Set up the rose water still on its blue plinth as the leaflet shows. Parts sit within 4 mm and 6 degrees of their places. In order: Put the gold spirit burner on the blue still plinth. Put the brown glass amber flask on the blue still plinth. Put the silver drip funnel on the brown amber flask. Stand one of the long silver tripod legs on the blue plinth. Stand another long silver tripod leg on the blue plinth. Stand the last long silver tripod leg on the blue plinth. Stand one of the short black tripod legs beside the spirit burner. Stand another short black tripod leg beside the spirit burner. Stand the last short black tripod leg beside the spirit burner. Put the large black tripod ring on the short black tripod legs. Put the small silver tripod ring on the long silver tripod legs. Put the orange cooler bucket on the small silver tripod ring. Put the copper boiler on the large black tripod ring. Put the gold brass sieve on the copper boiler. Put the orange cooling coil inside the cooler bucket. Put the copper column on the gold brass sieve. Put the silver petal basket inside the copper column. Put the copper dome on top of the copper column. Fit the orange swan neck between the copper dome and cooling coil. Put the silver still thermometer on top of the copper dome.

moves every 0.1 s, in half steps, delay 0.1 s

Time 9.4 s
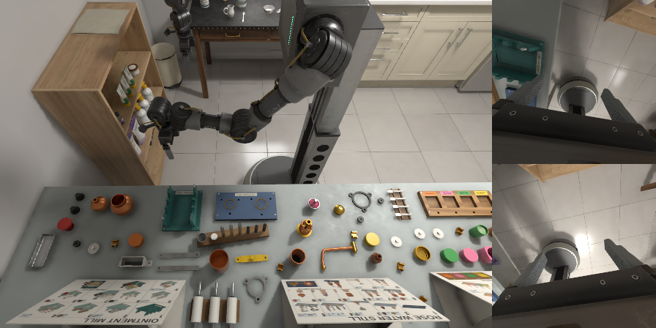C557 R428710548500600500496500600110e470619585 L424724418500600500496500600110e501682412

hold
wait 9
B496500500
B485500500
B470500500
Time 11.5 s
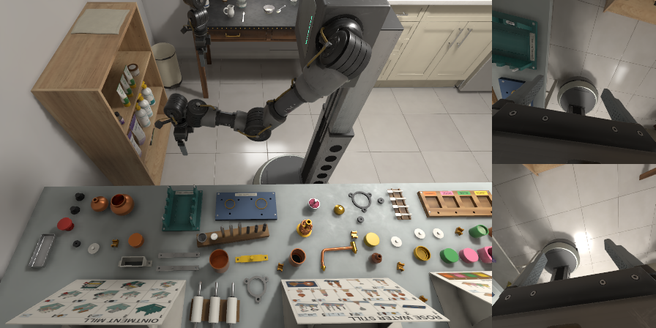C557 R448711556501600500501500600110e491619590 L437725427501600500501500600110e516682415

L515488508 B499500435
R512496503 B499500431
B500500432
B501500437
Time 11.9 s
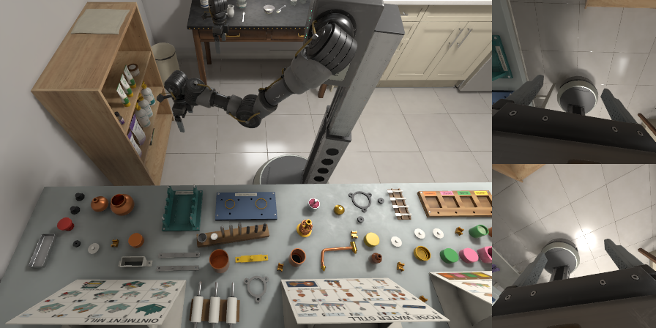C557 R471710582500600500521500598110e516619606 L434723458499600500521500598110e506682430

B500500446
R500498498 B500500457
L506496497 B500500472
R502496496
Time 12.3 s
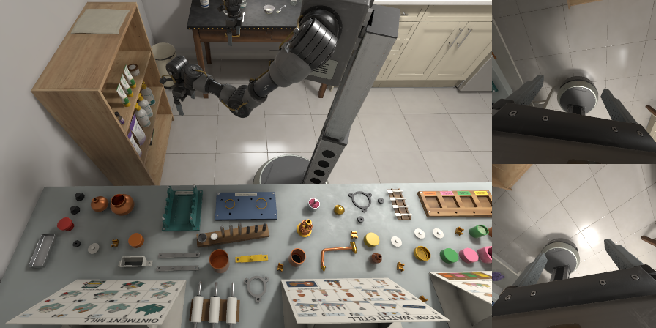C557 R487710599500600500536500593110e539619616 L432724481500600500535500593110e500682444

R495500495 L497502494 B504500506
B511500521
B520501534
R492502499 L494504497 B527501546
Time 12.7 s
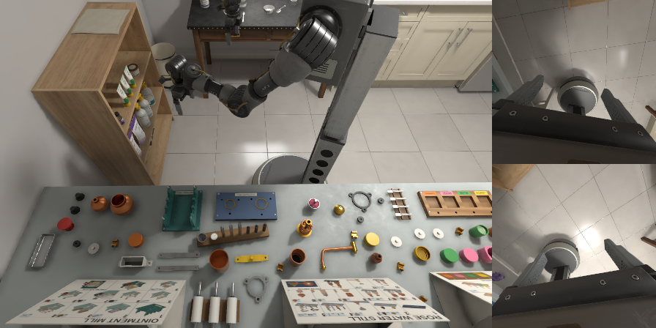C557 R481710596500600500533500594110e536619616 L430724477499600500533500594110e498682444

R492502499 B533502555
B537502563
L499502496 B541503569
R499498494 B543503573
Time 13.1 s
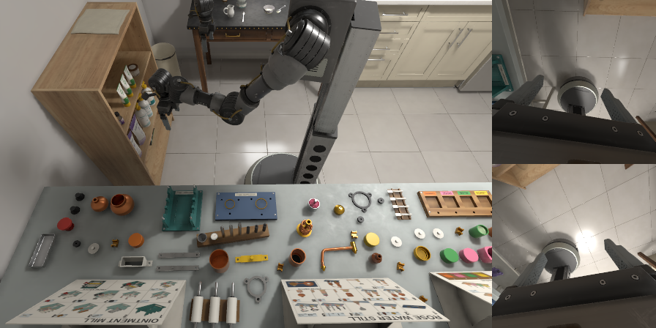C557 R446710580500600500516500599110e499619610 L417724454500600500516500599110e491682434

B544503574
B543503571
B540503567
B535502560
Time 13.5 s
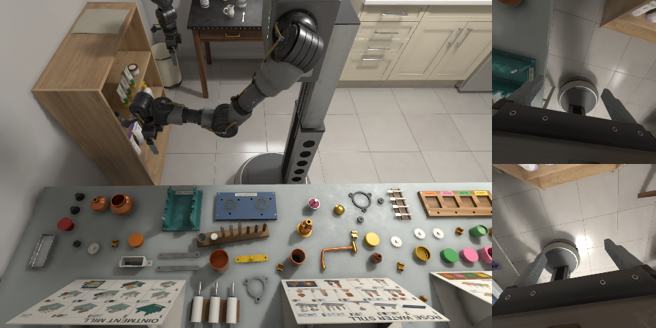C557 R407710550500600500493500600110e453619591 L406724421500600500493500600110e484682418

R504498500 B530502550
R506498503 B523501538
B516501526
R505498507 L503496506 B507501512
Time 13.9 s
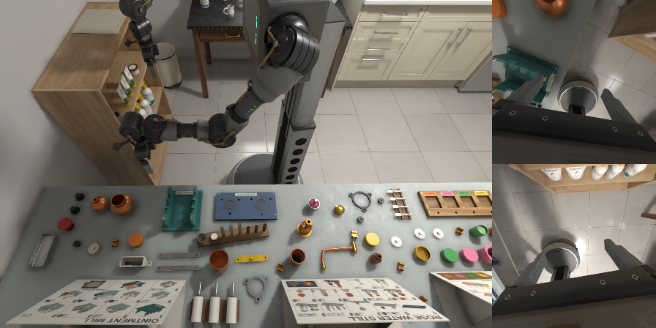C557 R386711527500600500479500598110e423619572 L404725399500600500479500598110e481682406

L503496508 B502500507
R505496507 B500500510
B500500518
B500500527
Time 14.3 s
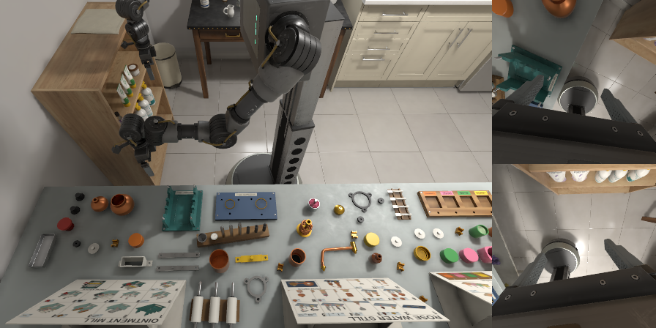C557 R384710524500600500477500597110e418619569 L406724396500600500477500597110e481682404

R497502492 L499502492 B500500535
B500500542
L502500498 B499500548
B499501555
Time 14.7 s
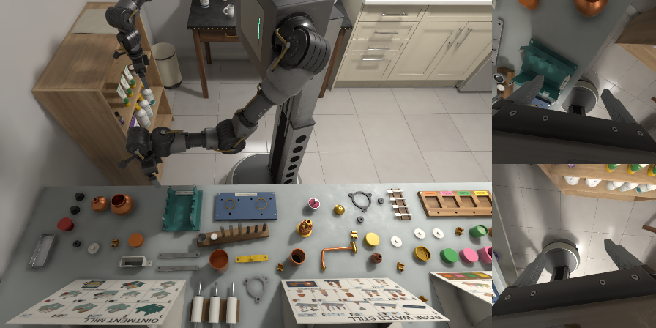C557 R379711505500600500466500594110e409619556 L415724381500600500466500594110e489682399

R502498500 B500501560
R500498496 L502500498 B500501565
L500502496 B500501570
B500501575
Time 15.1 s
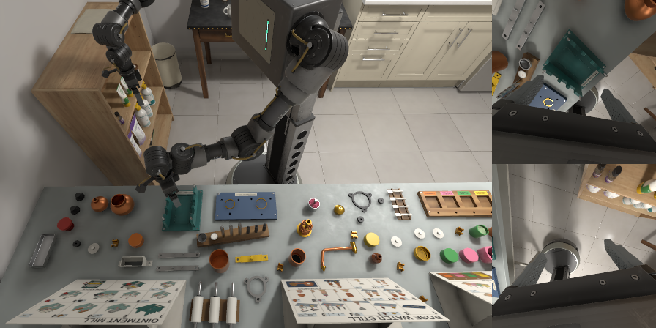C557 R377710475500600500449500586110e397619532 L436724360500600500449500586110e504682392

B500501578
B500501580
L502498500 B500501581
B499501582
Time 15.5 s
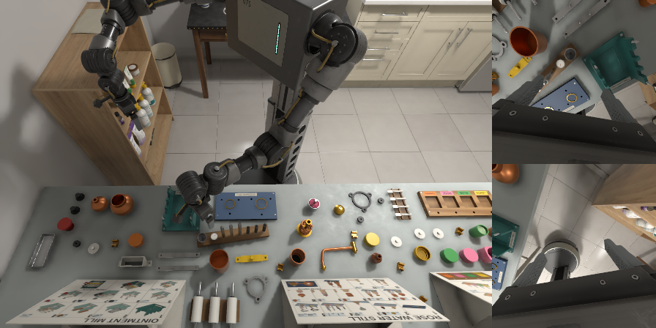C557 R382710437500600500430500571110e388619497 L467724339500600500430500571110e525682386

R500500500 B499501583
B500501581
B500501580
B499501576
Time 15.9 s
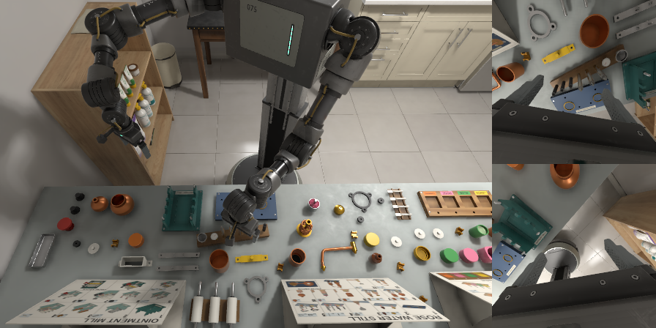C557 R397710399500600500414500551110e388619459 L503724325500600500414500551110e548682385

B499501572
B499501569
B499501564
B499501558
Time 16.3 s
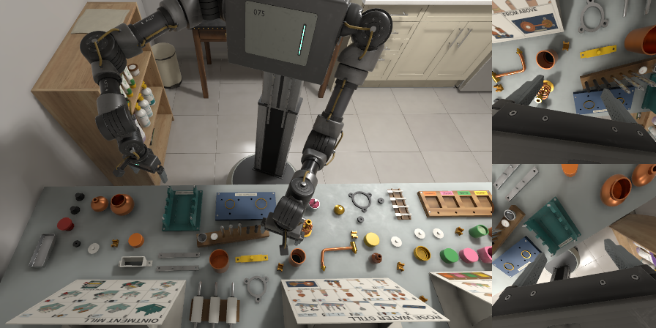C557 R417710370500600500405500532110e395619426 L537724321500600500405500532110e567682390

R500500502 B500501551
L498500500 B500501545
R498500502 B499501538
B499501530
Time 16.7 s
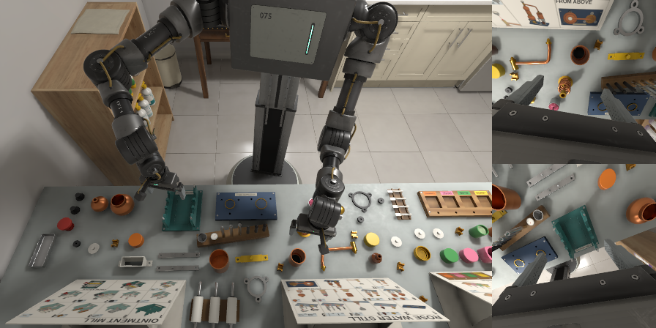C557 R434710353500600500401500517110e405619404 L560724322500600500401500517110e581682396

L498498502 B499501522
R498500502 L498498502 B499501514
R496500501 L496498501
hold
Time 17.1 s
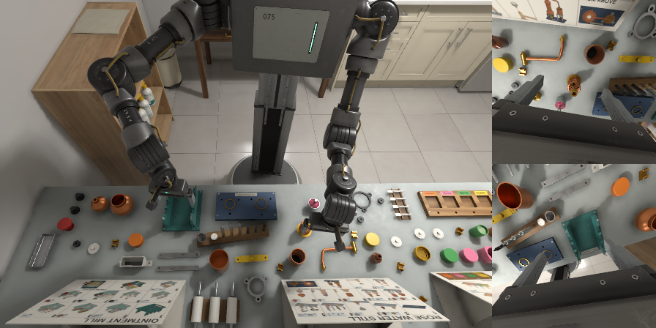C557 R441710348500600500401500511110e411619395 L569724324500600500401500511110e587682399

L498500500
hold
hold
hold
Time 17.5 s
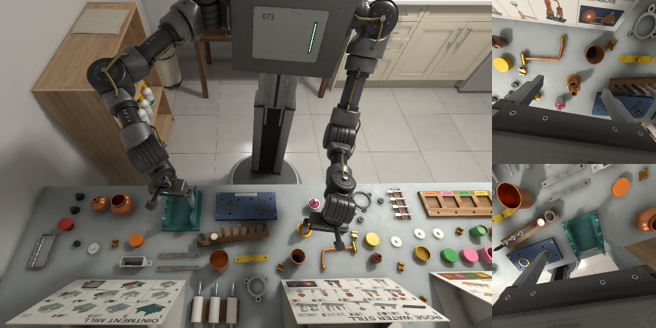C557 R441710348500600500401500511110e410619395 L568724324500600500401500511110e587682399

B500500500
L499498496496502500500
L498494486490508497500
L497490475485514492500
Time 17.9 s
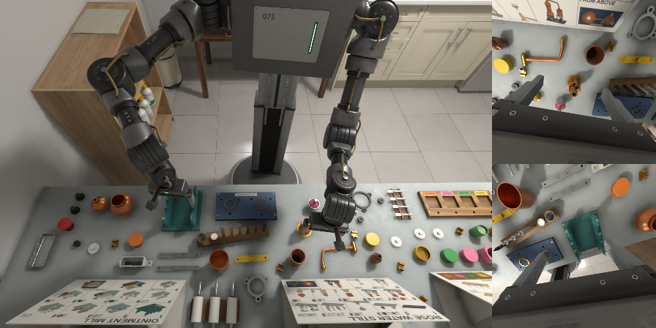C557 R441710348500600500401500511110e410619395 L568724324500600498401501512110e587682399

L494486465477522491500
L487482458471530488500
L479478455465536488500
L468474454461544487500
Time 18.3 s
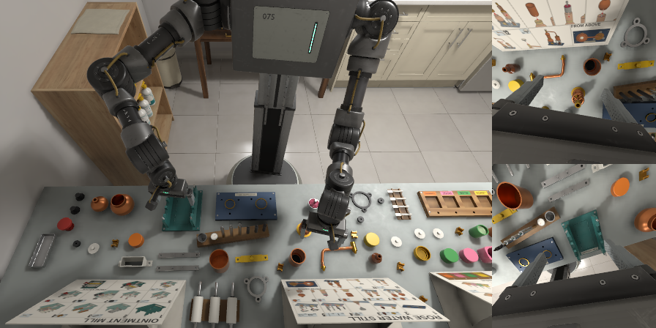C557 R441710348500600500401500511110e410619395 L566721316506598480405512528110e590682398

L464472453457552487500
L463470455453560486500e565498494
L475470461451564488500
L487470472451566490500
